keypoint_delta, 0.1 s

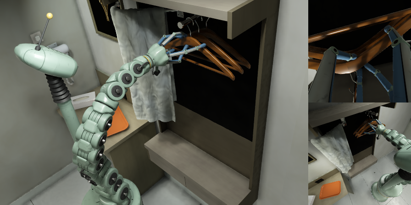R 52 537 1141, 75 -1 66, -25 -93 27, 28, tips 0 -22 190, 103 -33 189, 11 15 190, -12 17 190, -102 -33 189. Camera 1503, -9 59 80, 99 15 0

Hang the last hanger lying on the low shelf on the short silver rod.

R499501500500496501502504499t500499500i500500500m500501500r499501500l499499500
